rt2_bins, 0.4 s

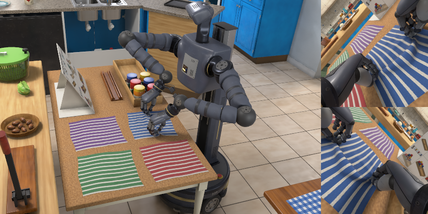R 393 16 15, 2 0 -100, 100 -4 2, 0, tips 14 48 122, 21 55 125, 4 52 124, -12 49 122, -28 51 109. L 451 190 14, 2 -2 -100, -84 54 -3, 0, tips 16 -44 120, 21 -56 123, 4 -61 125, -12 -57 122, -28 -59 109. Base. Camera 1258 1371 1035, -49 -70 -52, -84 54 5

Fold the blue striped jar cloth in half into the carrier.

0 128 128 130 128 128 128 255 128 128 128 128 128 128 128 128 128 128 128 128 128 128 128 128 128 130 128 128 128 254 128 127 128 128 129 128 128 129 128 128 130 128 128 129 128 128 128 128
